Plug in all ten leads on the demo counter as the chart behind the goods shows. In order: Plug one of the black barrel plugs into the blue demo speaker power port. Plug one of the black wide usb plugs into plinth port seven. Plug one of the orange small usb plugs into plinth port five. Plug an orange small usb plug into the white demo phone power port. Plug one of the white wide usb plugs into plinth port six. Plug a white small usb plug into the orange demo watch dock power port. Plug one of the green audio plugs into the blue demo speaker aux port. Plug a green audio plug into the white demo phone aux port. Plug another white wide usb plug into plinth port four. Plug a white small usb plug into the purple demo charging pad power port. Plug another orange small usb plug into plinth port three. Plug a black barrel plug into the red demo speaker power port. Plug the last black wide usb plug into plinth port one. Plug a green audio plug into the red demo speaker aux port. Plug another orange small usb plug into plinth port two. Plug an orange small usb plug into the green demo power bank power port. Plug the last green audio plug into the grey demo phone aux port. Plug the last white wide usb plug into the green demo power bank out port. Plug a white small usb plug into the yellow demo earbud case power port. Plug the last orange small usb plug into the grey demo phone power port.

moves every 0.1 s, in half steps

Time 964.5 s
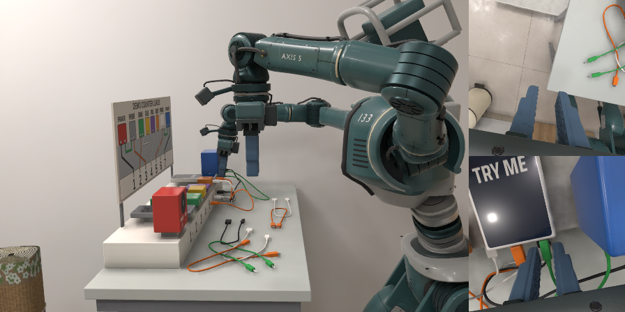C508 R487575668483598500509502600016e571524674 L507538470499600500509500600021e563498422

R515468497500506500500
R527462496501514498500
R543470492499534497500
R557486488498556495500
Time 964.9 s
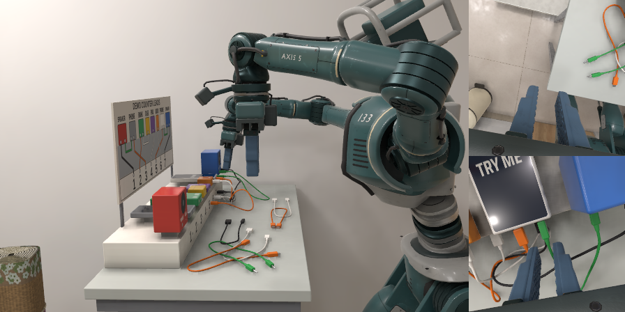C508 R492568666484599502522501597016e575523676 L507538470499600500509500600021e563498422

R562496486497566494500
R563500484497568494500
R564500482497568494500
R564500482494568494500
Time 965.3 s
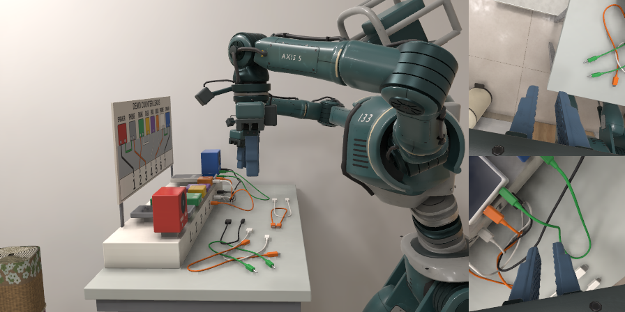C508 R506567663490599507567501574016e583525678 L507538470499600500509500600021e563498422

R564500482494568494500
R564502482494568494500
R562504482493568496500
R560504482492566498500
